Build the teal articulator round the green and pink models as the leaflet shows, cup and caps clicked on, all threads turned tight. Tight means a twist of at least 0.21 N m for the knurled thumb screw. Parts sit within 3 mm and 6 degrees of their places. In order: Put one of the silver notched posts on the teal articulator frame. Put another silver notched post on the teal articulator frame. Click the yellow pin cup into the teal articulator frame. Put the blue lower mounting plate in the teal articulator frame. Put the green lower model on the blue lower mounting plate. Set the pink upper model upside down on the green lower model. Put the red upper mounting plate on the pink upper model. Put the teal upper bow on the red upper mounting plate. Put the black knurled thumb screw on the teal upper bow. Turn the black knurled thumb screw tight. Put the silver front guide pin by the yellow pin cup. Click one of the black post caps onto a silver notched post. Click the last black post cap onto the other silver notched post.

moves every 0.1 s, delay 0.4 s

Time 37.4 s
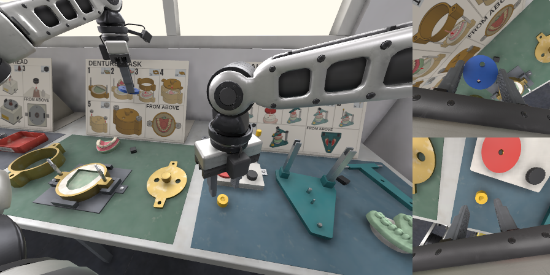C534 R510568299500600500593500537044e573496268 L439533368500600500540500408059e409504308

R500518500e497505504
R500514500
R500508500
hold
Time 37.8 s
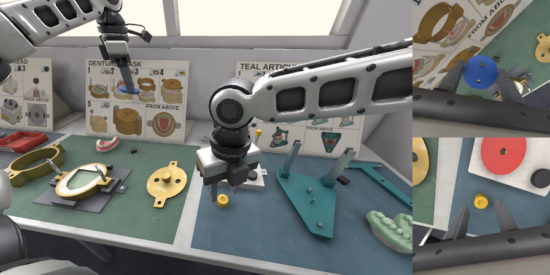C534 R510575299499600500593501537044e573500270 L439533368500600500540500408059e409504308

hold
R500499500500500500460
R500500500500500500460
R500500500500500500465
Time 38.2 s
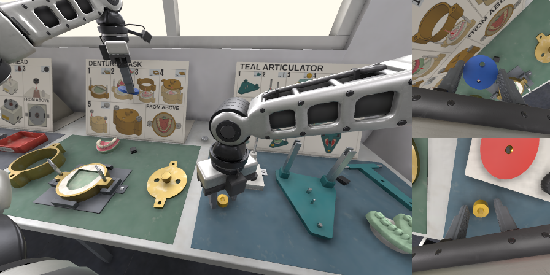C534 R510580299499600500593500537044e573501271 L439533368500600500540500408059e409504307

hold
hold
hold
R502487499500501500500
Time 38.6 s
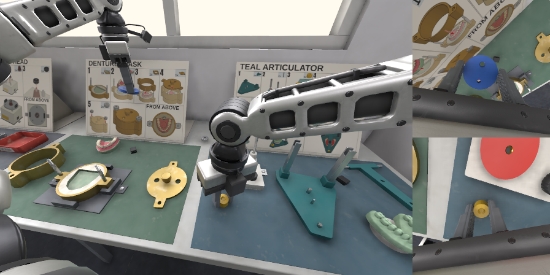C534 R510580299499600500593500537025e573501271 L439533368500600500540500408059e409504308

R508476497
R526477492500502500500
R543483487500504500500e538488475
R552488484500505500500e544491469
R554491483499505499500e544495465
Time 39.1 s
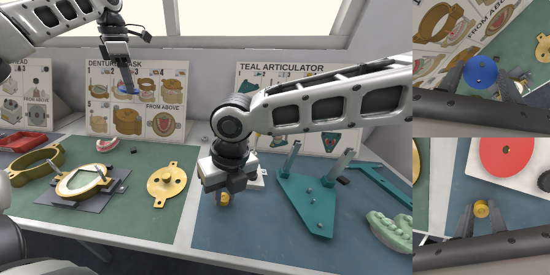C534 R512575298500600500593500536025e575499269 L439533368500600500540500408059e409504308

R555492483499505499500e543499462
R554492483500505499500e541503460
R552497484500504499500e536506461
R546504486499504500500e530510465
